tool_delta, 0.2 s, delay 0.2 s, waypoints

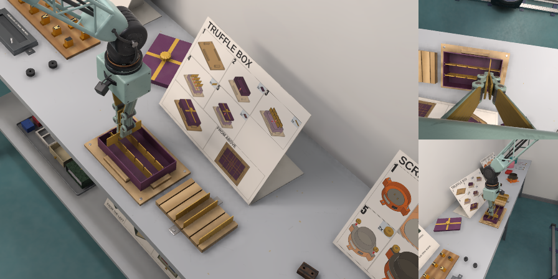R -111 1411 1201, -1 100 -1, -66 0 76, 1. Camera 1491, 6 77 64, 100 -8 0

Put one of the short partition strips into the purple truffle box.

R500500507500500500499
